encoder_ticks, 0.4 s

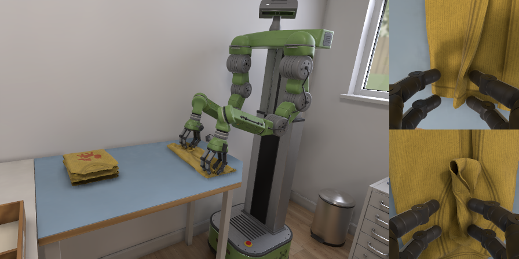R joints -11 -19 35 100 131 129 144, 446 -136 831, 22 0 -98, 98 0 22, 33, tips 18 -25 147, 18 24 147, -18 24 147, -18 -24 147. L joints -5 -17 51 75 139 118 145, 509 167 826, 22 0 -98, -98 0 -22, 33, tips 18 25 147, 18 -24 147, -18 -24 147, -18 24 147. Torso joints 703. Base. Camera 1133 945 1282, -54 -80 -27, -84 54 7
1921,1826,2447,3185,3541,3517,3689,33,18,-25,147,18,24,147,-18,24,147,-18,-24,147,1996,1849,2629,2903,3633,3392,3695,33,18,25,147,18,-24,147,-18,-24,147,-18,24,147,703,0,0,2048

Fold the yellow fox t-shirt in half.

1919,1809,2501,3146,3469,3635,3611,34,18,-25,147,18,25,147,-18,25,147,-18,-25,147,1998,1840,2670,2868,3579,3496,3633,35,18,25,147,18,-26,147,-18,-25,147,-18,25,147,702,0,0,2048
